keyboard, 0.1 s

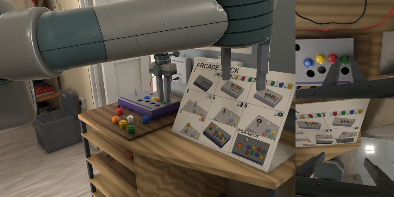R 250 224 793, 0 100 0, 41 0 -91, 128. L 43 415 1257, 0 100 0, 70 0 -72, 30. Base. Camera 496, -2 31 95, 100 8 0

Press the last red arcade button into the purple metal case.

L> a8 r6 w1
